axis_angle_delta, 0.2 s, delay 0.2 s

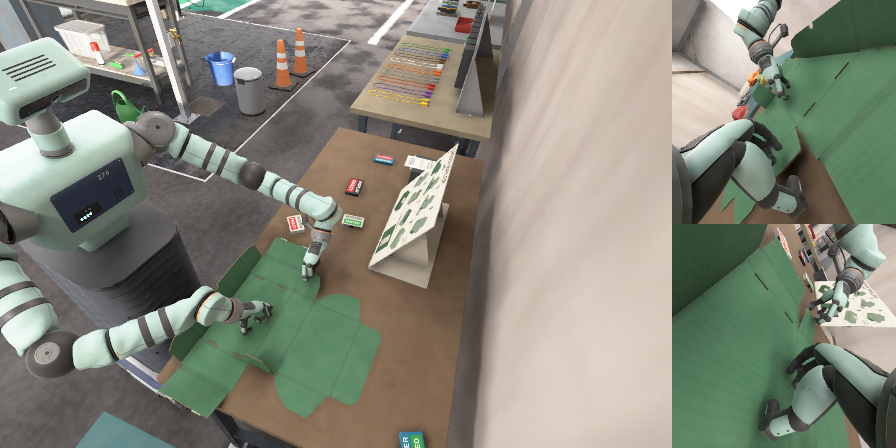R 567 17 802, 26 -8 -96, 32 95 1, 26, tips 15 13 90, 13 66 91, 5 37 62. L 611 224 821, 12 -14 -98, -11 98 -16, 25, tips 13 -13 90, 13 -65 91, 5 -36 62. Base. Camera 942 -302 1695, -31 62 -72, 88 48 4

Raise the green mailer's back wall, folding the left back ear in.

right position: -0.1 -0.1 -0.8; rotation: -0.92 0.38 -0.04 0.5; gripper: 2.6; thumb: 0.3 -0.1 0.0; index: 0.0 -0.1 0.2; middle: 0.0 0.0 0.0
left position: 0.2 -2.0 -1.4; rotation: -0.99 -0.14 0.00 7.0; gripper: 1.9; thumb: 0.0 -0.4 0.0; index: 0.0 0.6 0.0; middle: 0.0 0.0 0.0
base: 0.0 0.0 0.0
